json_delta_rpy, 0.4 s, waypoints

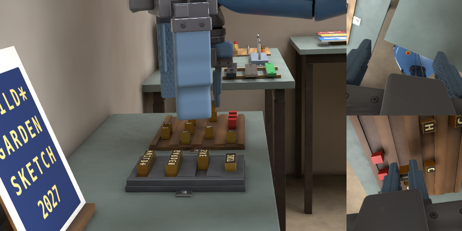R 392 -383 888, 1 0 -100, 97 -26 1, 16. L 550 264 1028, 0 0 -100, 0 -100 0, 94. Base. Camera 630 780 1125, -13 -97 -22, -99 14 -5

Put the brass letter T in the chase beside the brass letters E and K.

{"right": {"position": {"x": 24.5, "y": 90.9, "z": 9.6}, "rotation": {"roll": 0.1, "pitch": 0.0, "yaw": 0.0}, "grip": 0.00}, "left": {"position": {"x": 0.0, "y": 0.4, "z": -0.1}}}
